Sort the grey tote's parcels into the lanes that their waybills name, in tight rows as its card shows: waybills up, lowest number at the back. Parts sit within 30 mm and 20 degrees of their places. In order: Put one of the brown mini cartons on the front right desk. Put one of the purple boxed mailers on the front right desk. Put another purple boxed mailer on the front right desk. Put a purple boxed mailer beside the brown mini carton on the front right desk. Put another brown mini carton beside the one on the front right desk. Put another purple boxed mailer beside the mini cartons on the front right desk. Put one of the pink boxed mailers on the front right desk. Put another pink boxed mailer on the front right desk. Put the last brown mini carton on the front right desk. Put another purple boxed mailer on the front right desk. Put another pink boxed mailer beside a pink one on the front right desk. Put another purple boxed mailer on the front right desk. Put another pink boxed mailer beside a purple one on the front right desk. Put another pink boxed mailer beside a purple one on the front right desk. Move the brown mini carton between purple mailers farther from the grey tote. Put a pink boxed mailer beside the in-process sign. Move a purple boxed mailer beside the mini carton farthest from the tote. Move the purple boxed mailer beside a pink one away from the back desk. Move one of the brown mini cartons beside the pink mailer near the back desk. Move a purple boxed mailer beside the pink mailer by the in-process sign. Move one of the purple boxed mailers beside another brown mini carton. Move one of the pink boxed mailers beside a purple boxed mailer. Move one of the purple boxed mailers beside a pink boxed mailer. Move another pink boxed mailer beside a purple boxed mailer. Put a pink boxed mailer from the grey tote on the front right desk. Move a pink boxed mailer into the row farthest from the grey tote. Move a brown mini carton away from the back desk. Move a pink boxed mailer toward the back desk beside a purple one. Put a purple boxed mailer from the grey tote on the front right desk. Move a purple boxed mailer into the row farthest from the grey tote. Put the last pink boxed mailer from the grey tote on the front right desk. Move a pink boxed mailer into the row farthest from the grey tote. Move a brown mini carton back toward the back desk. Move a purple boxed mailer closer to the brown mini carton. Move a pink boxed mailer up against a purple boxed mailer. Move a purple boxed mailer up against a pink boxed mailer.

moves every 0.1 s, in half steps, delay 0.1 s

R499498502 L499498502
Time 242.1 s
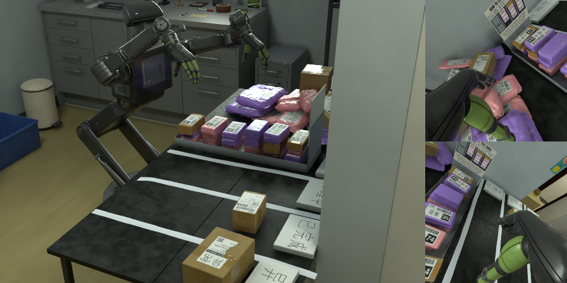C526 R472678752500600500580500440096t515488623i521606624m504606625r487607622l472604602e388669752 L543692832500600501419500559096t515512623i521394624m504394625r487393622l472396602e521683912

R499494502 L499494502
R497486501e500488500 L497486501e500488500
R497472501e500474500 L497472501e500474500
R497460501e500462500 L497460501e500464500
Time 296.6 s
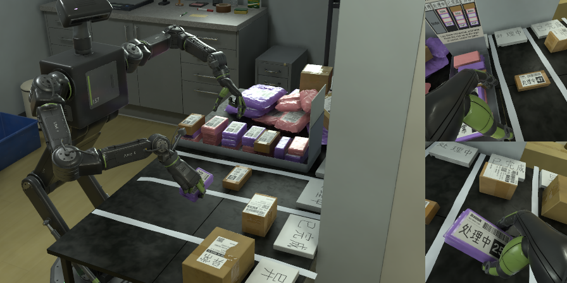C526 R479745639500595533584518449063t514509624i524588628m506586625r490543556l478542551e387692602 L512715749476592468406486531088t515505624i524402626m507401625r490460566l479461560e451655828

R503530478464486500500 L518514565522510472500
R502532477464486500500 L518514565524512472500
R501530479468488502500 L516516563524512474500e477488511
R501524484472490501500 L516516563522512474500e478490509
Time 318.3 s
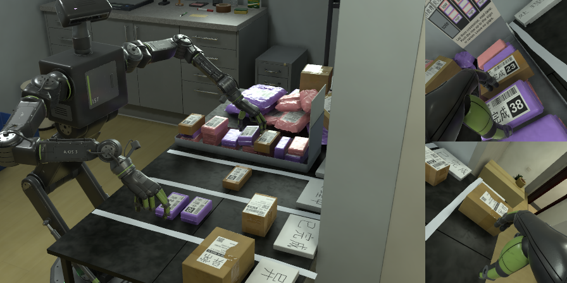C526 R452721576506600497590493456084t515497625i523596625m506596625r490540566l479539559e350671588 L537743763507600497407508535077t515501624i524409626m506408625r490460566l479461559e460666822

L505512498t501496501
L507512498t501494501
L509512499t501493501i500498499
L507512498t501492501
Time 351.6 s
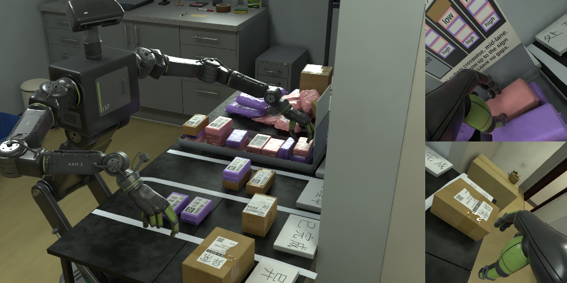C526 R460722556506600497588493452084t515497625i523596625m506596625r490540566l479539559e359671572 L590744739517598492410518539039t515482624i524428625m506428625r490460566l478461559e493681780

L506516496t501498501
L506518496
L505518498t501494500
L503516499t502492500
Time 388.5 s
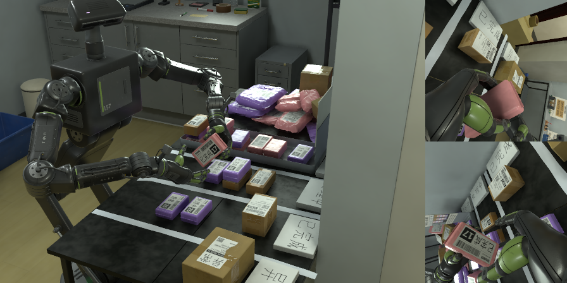C526 R482711636543500590564571469096t515490624i524603625m506603625r490540566l479539559e371693580 L497704651457500410436430531060t515489625i524415625m506414625r490457556l478459551e492690777

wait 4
R498498499
hold
R498500499
R498500499
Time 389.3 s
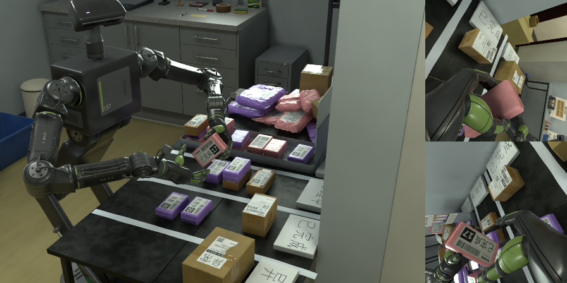C526 R482712636543500590564571469096t515490624i524603625m506603625r490540566l479539559e371693580 L497704651457500410436430531060t515489625i524415625m506414625r490457556l478459551e492690777

hold
hold
R510504525498502499500t500507501i500496500m500495500
R523510548496502499500
R530512561496500499500t500506500i500496500m500495500
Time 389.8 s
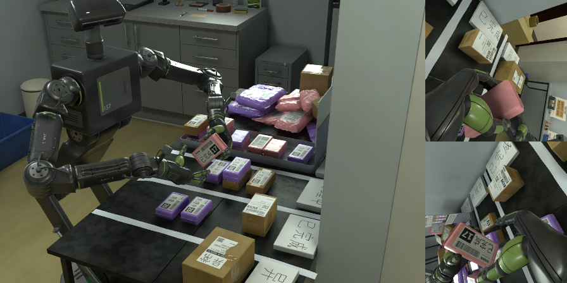C526 R484713639544501590564570468091t515494624i523600626m506600625r490540566l479539559e375695581 L497704651457500410436430531060t515489625i524415625m506414625r490457556l478459551e492690777

R530510559496502499500t500504500i500496500m500495500
R526506553t500504500i500495500m500495500
R519500543t500505500m500495500e535514514
R509498524i500496500m500495500e523504508
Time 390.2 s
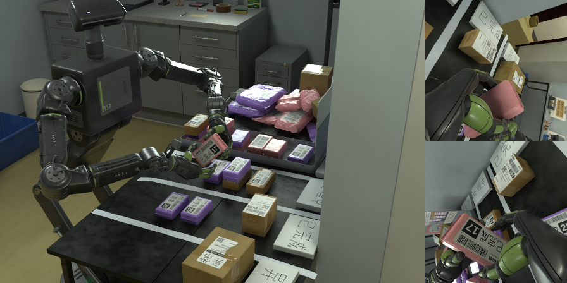C526 R490715651545502590564569466079t515500625i523594626m506594625r490540566l479539559e384699585 L497704651457500410436429531060t515489625i524415625m506414625r490457556l478459551e492690777

Rt499504500i500496500m500495500e508502503
Rt499504500i500496500m500495500
Rt500504500i500496500m500495500
R498498499t500504500i500496500m500495500
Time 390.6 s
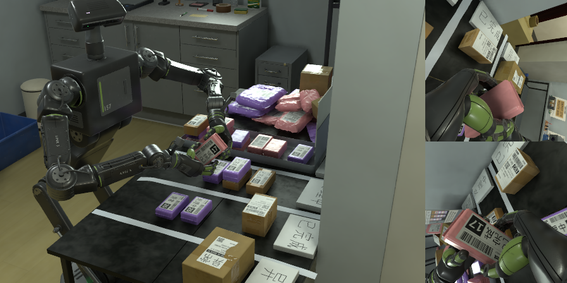C526 R491715653545503589564569466068t515505625i523589625m506587625r490540566l479539559e385700585 L497704651457500410436430531060t515489625i524415625m506414625r490457556l478459551e492690777

Rt500499500i500496500m500495500
Ri500496500m500495500
Ri500496500m501500500
Ri500495500m500501500
Ri500495500
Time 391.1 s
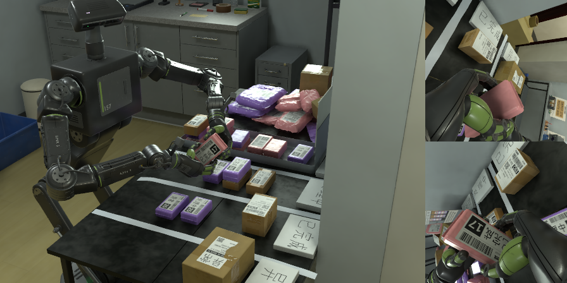C526 R491715653545503589564569466063t515505625i524583626m506583625r490540566l478539559e385700585 L497704651457500410436429531060t515489625i524415625m506414625r490457556l478459551e492690777

Rt500501500i501500500m500499500
Rt501514500i500495500m500493499r500500499l500501499
Rt501527498i499488499m500487498r500500497l501501498
Rt502535495i498483497m499484496l501501497
Rt502533495r500500497
Rt502534494i499481497m499482496r500500497l500500498
Rm500483496r500500497l500500498
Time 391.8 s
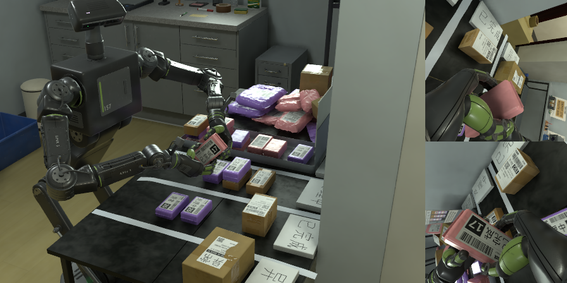C526 R491715653545503589564569466060t515507625i523582625m506582625r490540562l479540556e385700585 L497704651457500410436429531060t515489625i524415625m506414625r490457556l478459551e492690777

Rr500500497l500500498 Lt503472495i498515499m499514498
Rr500500497l500501498 L499498504t501489499i499506500m500505500
L498498506t500501500i500499500m500499500
Rr500501497l500501498 L499498504t500503500i501497500m500497500
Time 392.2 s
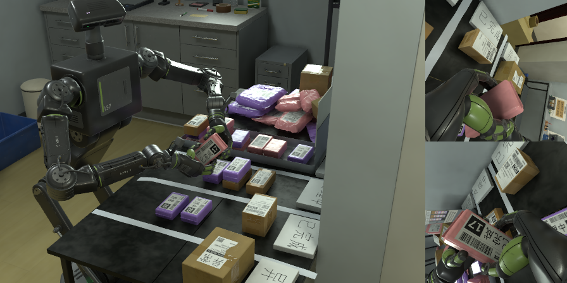C526 R491715653545503589564569466060t514507624i524581625m506582625r490540559l479541553e385700585 L497704651457500410436430531063t515491625i524413625m506412626r490457556l478459551e492690778

L499498504t500505500i500495500m500495500
R498498499500500500500 L505498516t501517499i500485500m500485500r500502503l500502502
Rr499501499l500501499 L514498534t500514499i500490500m500488500r500502506l500502505
R491496490 L523498555t500509500m500495500r500502506l501502505
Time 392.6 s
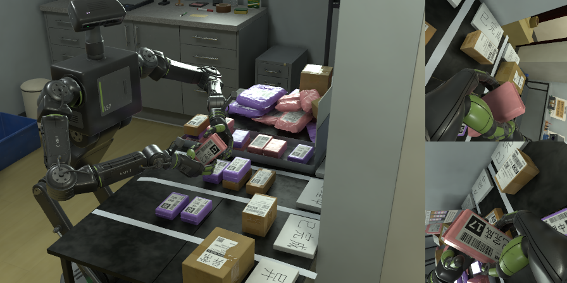C526 R491715652545503589564569466060t514507624i524582625m506582625r490541557l478542552e385700585 L500705656457500410436429531091t515506624i524401626m506399626r490459560l478461554e491688781

R486496478498500499500 L530496567501500498500t500501500r500500503
R491502476489496501500t503534494r500502499 L528496571508504490500i500501500m500502500r500500502
R501508479480492502500 L526498570517510481500t500498500r500500502l500500502
R509514480473488504500 L525498570521512476500t500499500
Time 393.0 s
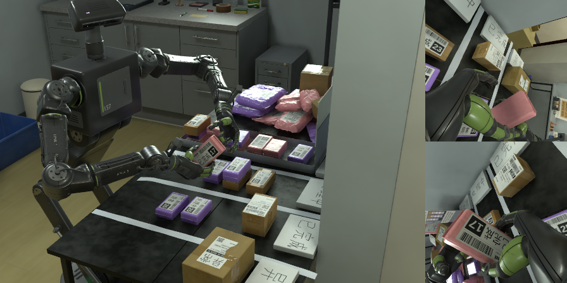C526 R490717647541512590564566462060t515507624i524582625m506582625r490543556l478542551e384696583 L506705672454511412431433528088t515505624i524402626m506401626r490460563l479461557e487677792

R511516481470486502500 L524498572522512474500r500500502l500500502
R509518480468486502500 L524498572524512472500r500500502l500500502
R509518480465486503500 L524498572524512472500
R508518482465488503500 L524498572522512472500
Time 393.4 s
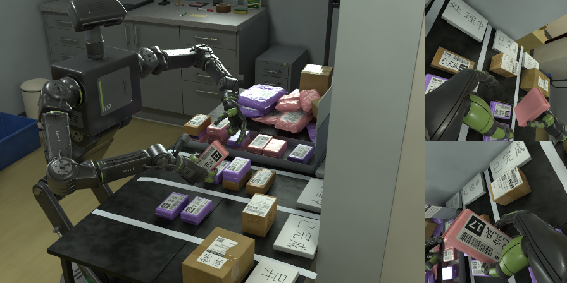C526 R493722643531535588568557454060t515507624i524582625m506582625r490543556l478542551e389691582 L512706688451536420421444524088t515504624i524402626m506401626r490460566l478461559e482668800

R509518480467488503500 L524500572522512474500
R511518481467486503500 L522500571524514474500
R511516481467486503500 L522502571524512474500
R508518482467488503500 L522502571522512472500
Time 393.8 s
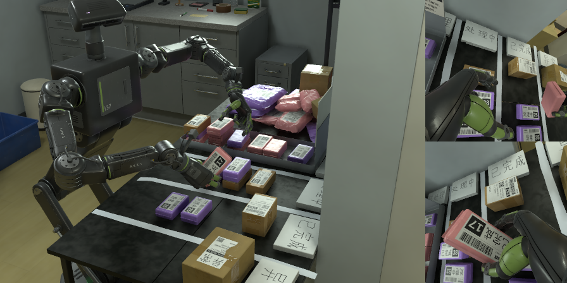C526 R495728639521557580572547448060t515507624i524582625m506582625r490543556l478542551e395687583 L517708704454558433413456523088t515504624i524402626m506401626r490460566l478461560e477660805

R508518482468488502500e528478503 L520504570522512472500
R508518482466486501500 L520506570524512474500
R510518482465486503500 L521508569524512474500
R510520482467488503500 L521508569522512474500
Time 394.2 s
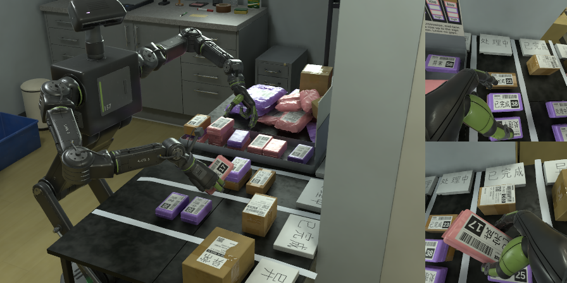C526 R497732635513573567576536446060t515507624i524582625m506582625r490543556l478542551e401683584 L522710718460574446408468524088t515504624i524402626m506401626r490460566l478461560e471653809

R510520482468488502500 L522510571522512472500
R508520482467486503500 L520512570524512472500
R508520482465486503500 L518512570524512474500e475482512
R508524484466486501500 L520512570522512474500
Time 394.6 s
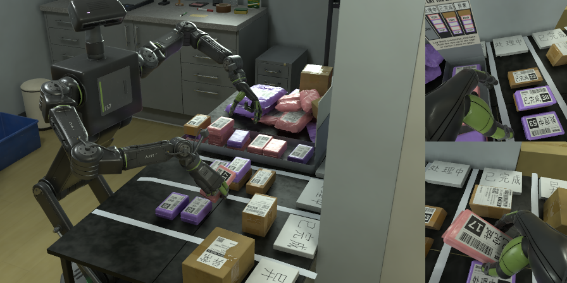C526 R499738630505588547581524446060t515507624i524582625m506582625r490543556l478542551e407681586 L527714734472589463406483529088t515504624i524402626m506401626r490460566l478461560e465647812

R510528484468488502500 L520514570522512472500
R510530484467488503500t504534494 L518516570524512472500
R508534482467486503500 L519514568524510474500
R508538484467486503500e529498521 L521512569522510474500
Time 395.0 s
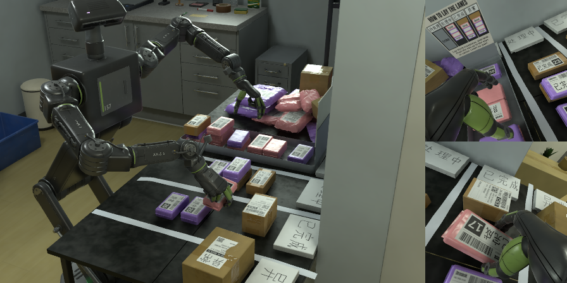C526 R501745626500597524586513450060t516507624i524582625m506582625r490543556l478542551e413681590 L533718750489597481407496535088t515504624i524402626m506401626r490460566l478461560e460643813

R507542486468488502500e528500522 L518514570522512474500
R506536487472490501500 L515512560520510477500
R504532489477490500500 L511510548517508481500
R503518492485494501500 L505504527
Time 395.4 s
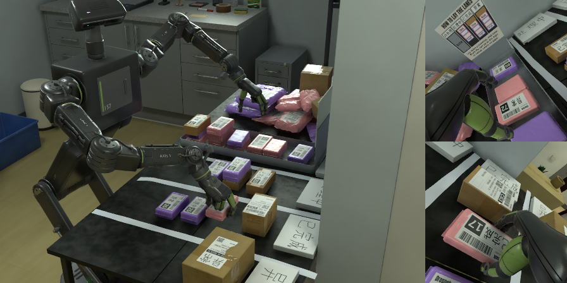C526 R503754622497600503590504456060t516507624i524582625m506582625r490543556l478542551e417682594 L538721764505600496410506543088t515504624i524402626m506401626r490460566l478461560e457639814

L501500511503502497500
hold
hold
Rt501534495 L497496497
hold
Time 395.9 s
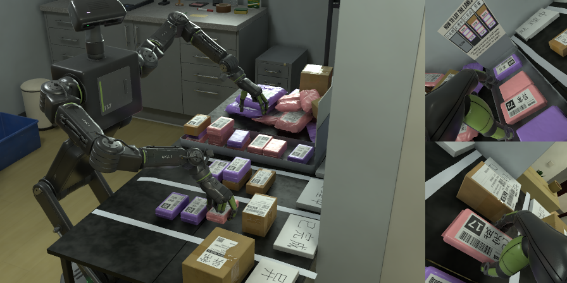C526 R503755622497600501590503457060t516507624i524581625m506582625r490543556l478542551e418682595 L538721765506600497410507543088t515504624i524402626m506401626r490460566l478461560e457639814

hold
R496496499
hold
hold
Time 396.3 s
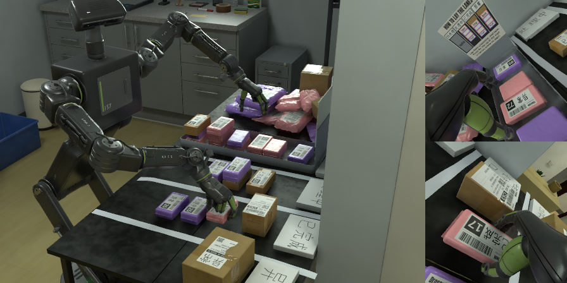C526 R503755622497600501590503457060t515506624i524581625m506581625r490543556l478542551e418682595 L538721765506600497410507543088t515504624i524402626m506401626r490460566l478461560e457639814

hold
R499516497
R499534496500502500500
R497540497
R499530497501502498500
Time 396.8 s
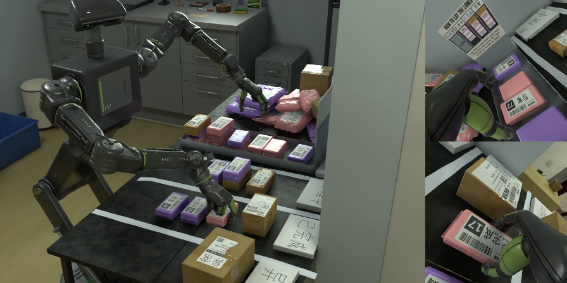C526 R503761621496600501590504456060t515506624i524581625m506581625r490543556l478542551e418685596 L538721765506600497410507543088t515504624i524402626m506401626r490460566l478461560e457639814

R499516497
R498504499
hold
hold
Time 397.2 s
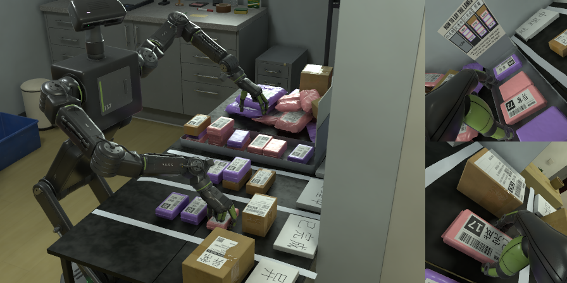C526 R504763621497600501589503455060t515506624i524581625m506581625r490543556l478542551e418687597 L538721765506600497410507543088t515504624i524402626m506401626r490460566l478461560e457639814

R498502499
R498506499
hold
R496504499
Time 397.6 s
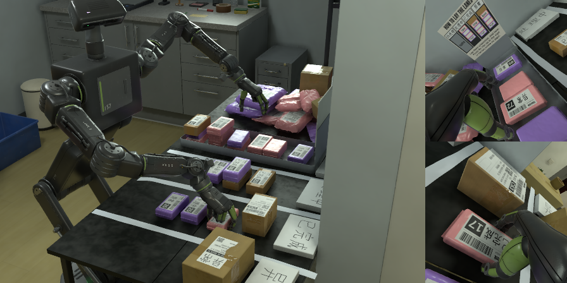C526 R504764621497600501589503455060t515506624i524581625m506581625r490543556l478542551e418687597 L538721765506600497410507543088t515504624i524402626m506401626r490460566l478461560e457639814

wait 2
R496508499
R496514499
hold
Rt502536494i498484497m500485497
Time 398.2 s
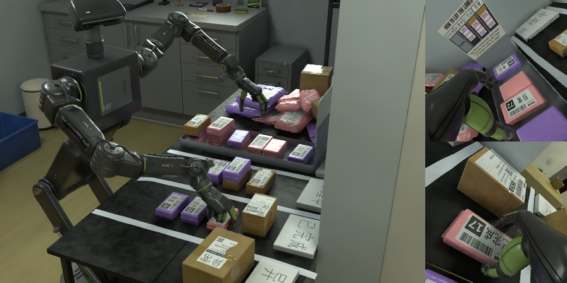C526 R504764621498600501589503455060t515506624i524580625m506581624r490543556l478542551e418688598 L538721765506600497410507543088t515504624i524402626m506401626r490460566l478461560e457639814

hold
hold
Le497508503
Le490522509
L499498497e490530511
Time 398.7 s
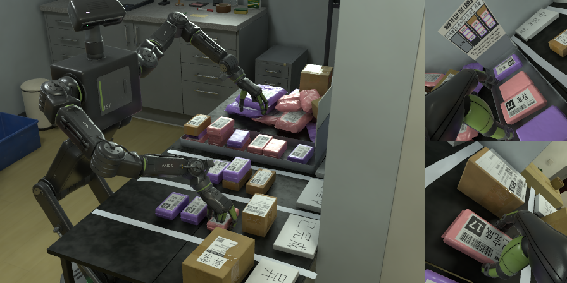C526 R504764621497600501589503455060t515506624i523580625m507581624r490543556l478542551e418688598 L538721765506600497410507543088t515504624i524402626m506401626r490460566l478461560e456641815

Le490532511
L498500499e490532509
L498500499500498500500e491530507
Le491532507
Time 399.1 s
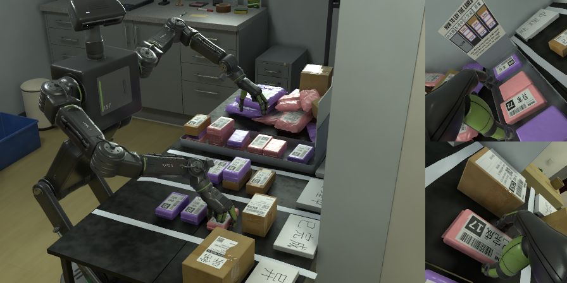C526 R504764621497600501589503455060t515506624i523580625m507581624r490543556l478542551e418688597 L538721765506600497410507543088t515504624i524402626m506401626r490460566l478461560e454648817

Le491534507
Le491534507
Le492532506
Le494532504
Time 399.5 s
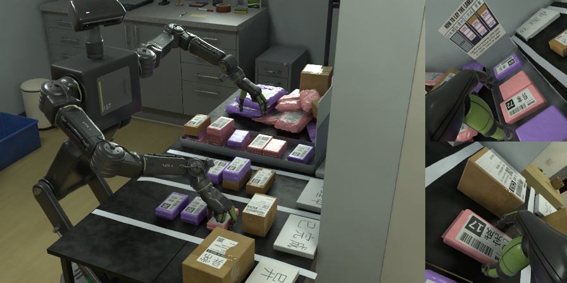C526 R504764621497600501589503455060t514506624i523580625m507581625r490543556l478542551e418687598 L538721765506600497410507543088t515504624i524402626m506401626r490460566l478461560e452655818

Re499508502 Le492534504
Le491534501
Le494536500
Le494536500
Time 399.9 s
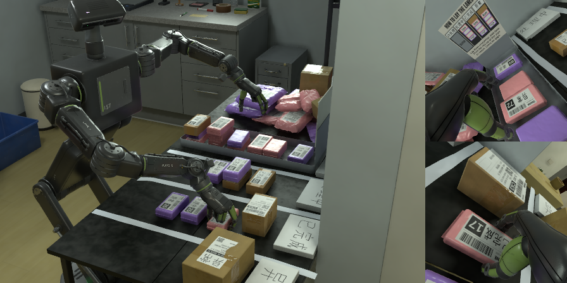C526 R504764621497600501589503455060t515506624i523580625m507581625r490543556l478542551e418688598 L538721765506600497410507543088t515504624i524402626m506401626r490460566l478461560e451663819

Le494532500
L498500499e494536498
Le495538496
Le493542495
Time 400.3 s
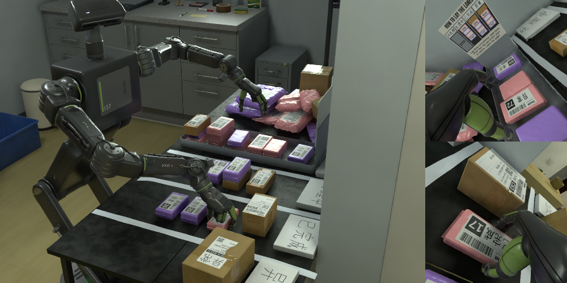C526 R504764621497600501589503455060t515506624i523581625m507581625r490543556l478542551e418688598 L538721765506600497410507543088t515504624i524402626m506401626r490460566l478461560e449670818

Le494544494
Le494546492
L499500497e496550488
Le497554484
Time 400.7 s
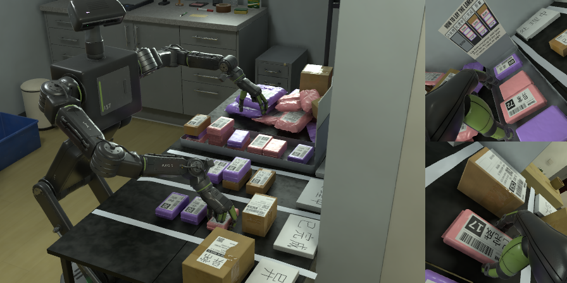C526 R504764621497600501589503455060t515506624i523581625m507581625r490543556l478542551e418688598 L538721765507600497410507543088t515504624i524402626m506401626r490460566l478461560e448680816

L498498499e498554482
L498498499e499554478
Le500540483
hold
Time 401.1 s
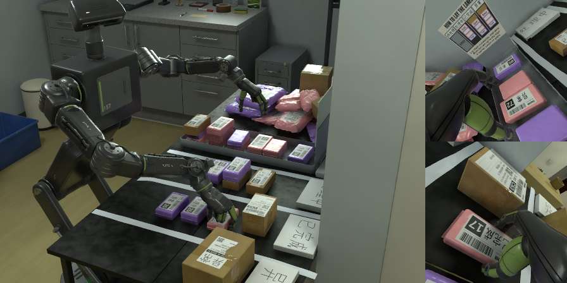C526 R504764621497600501589503455060t514506624i523580625m507581625r490543556l478542551e418688598 L538721765507600497410507543088t515504624i524402626m506401626r490460566l478461560e448691812

hold
L499498497
hold
Rt503534495i499485498m499486497 Lt500498500
R496508499t501517499i500493499m500493499 L486498504t500496501i500501500m500501500
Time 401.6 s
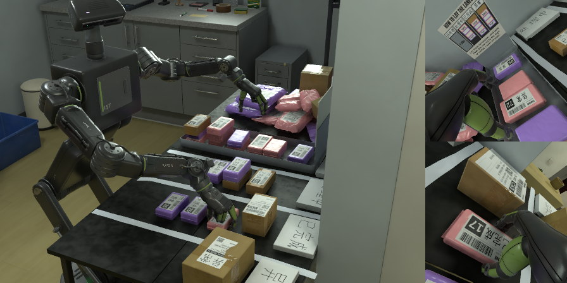C526 R504764621497600501589503455060t515506624i523581625m506581625r490543556l478542551e418688598 L538721765507600497410507543087t515503624i524402626m506401626r490460566l478461560e448691812

R496502499t500499500i500501500m501500500 L464500513t500490501i500504501m500504500r500500499l501499498
R494498498t500498500i500502500m500502500 L437502523499502502500t500497500i500501500m500501500r499500500l501500500e439528500
Rt500496500i500504500m500504500 L420502529499504502500t500493501i500503501m500503500r500500498l500499499e418532497
R496484501t500491499i500513500m500513500r500498502l500499502 L412504533500504500500t500505499i500499499m500500499r500500501l500500501e408510504
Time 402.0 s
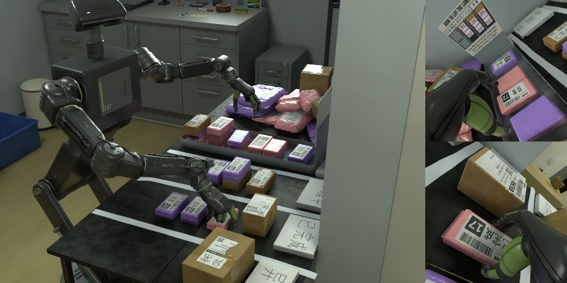C526 R504764621497600501589503455066t515502624i523583625m507583625r490543556l478542551e418687597 L527722770506600497411507544078t515497625i524404626m506404626r490460565l479461559e436696812

R496460501499500497500t500491500i500514500m500515500r500499504l500499503e500476487 L408508534e397474515
R496434501498500495500t500496500i500510500m500510500r500498507l501498505e496462480 L410514534500504500500t500506499i500499499m500499500e394448520
R495416502498500495500t500501500l501499503 L414520534e397434515
R495408502498498495500t500503501r500500504l500500502 L432530525500502500500e421438509
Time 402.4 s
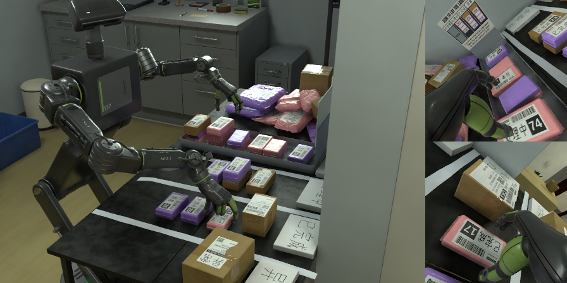C526 R503749621501600500590499455085t515496624i523597625m507596625r490541562l478540556e417681593 L506726778507600497412507547083t515502624i524404625m506404625r490460566l479461559e413687815

R496404501498498495500r500500502l500500502 L459540515e456456504
R496406501498498495500r500500502 L481536506e484476503
R496408501498498495500
R496416501498500495500r500500502l500500501
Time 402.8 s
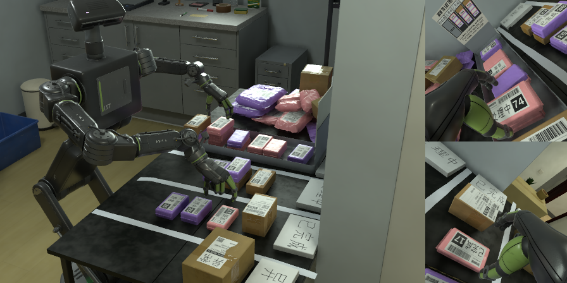C526 R503729621505600497590494457084t514497625i523597625m507596625r490541565l478540558e415671589 L502732779506600496412507547084t515502624i524404625m506404625r490460566l479461559e407681816

R496428501r500499501l500500501
R496454501499500497500r500499501
R498482499
Rl501499501
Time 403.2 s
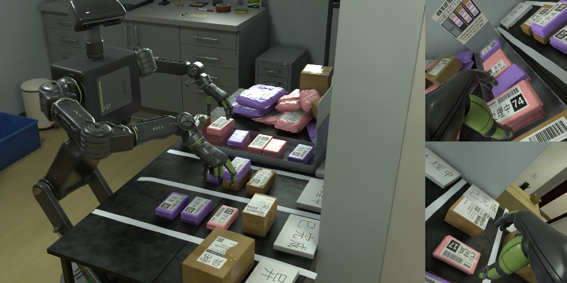C526 R502721622507600496590492456084t514497625i523597625m507596625r490540566l478540559e414667588 L502732779506600496412507547084t515502624i524404625m506404625r490460566l479461559e407681816

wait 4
R499500497
hold
hold
L501502498
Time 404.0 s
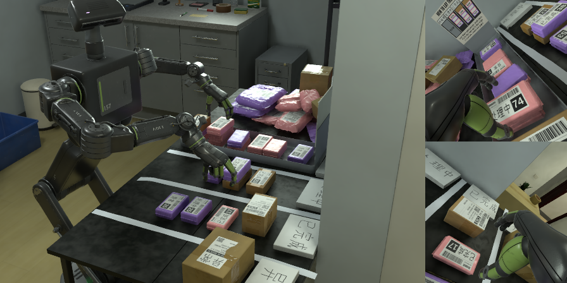C526 R503722621507600497590493457084t514497625i523597625m507596625r490540566l479539559e414667588 L502732779506600496412507547084t515502624i524404625m506404625r490460566l479461559e407681816

L505522498502502501500e516482510
L512544496e530468517
L508552496e531470515
L503548497e524480510
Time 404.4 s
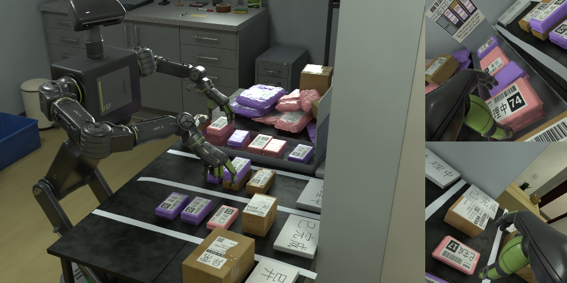C526 R503722621507600497590493456084t514497625i523597625m507596625r490540566l479539559e414667588 L504742778506600497412506548084t515502624i524404625m506404625r490460566l479461559e412676818

L498528499e515488505
hold
hold
R498498499
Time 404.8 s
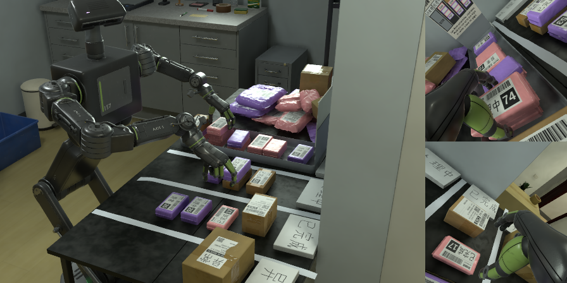C526 R502722621507600497590493457084t514497625i523597625m507596625r490540566l479539559e414667588 L504744779506600497412507548084t515502624i524404625m506404625r490460566l479461559e414675819

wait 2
L499496497
L501496498
hold
L499498497
hold
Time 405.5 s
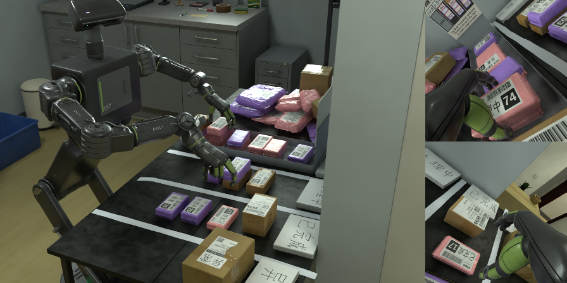C526 R503722622507600497590493456084t514497625i523597625m507596625r490540566l479539559e414667588 L504744778506600497412507548084t515502624i524404625m506404625r490460566l479461559e414675819

hold
Lt500495500i500506500m500505500
hold
Lt500495500i500505500m500505500
Lt500495500i500506500m500505500
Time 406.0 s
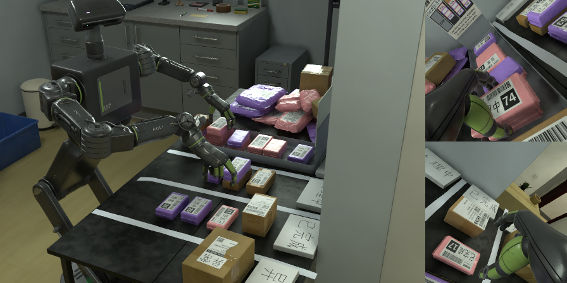C526 R503722622507600497590493456084t514497625i523597625m507596625r490540566l479539559e414667588 L504744778506600497412507548074t515498624i524410625m506408625r490460566l479461559e414675819

Lt500495500i500506500m500505500
Lt500495500i500506500m500505500
Lt500501500i500501500m500505500
Lt500499500i500501500m500501500
